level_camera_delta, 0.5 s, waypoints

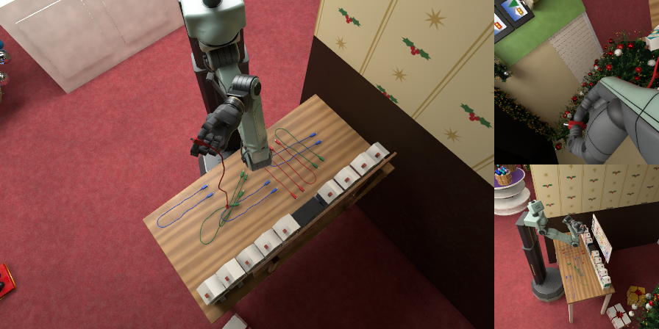R -148 687 342, -19 -69 -70, -45 69 -57, 1, tips 22 41 129, 25 67 132, 8 55 76, -14 52 67. Base. Camera 1485, -4 92 38, 100 4 0

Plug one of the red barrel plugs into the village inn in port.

R500500500500500500499t502509496i502490495m500500500r500500500 B500500500
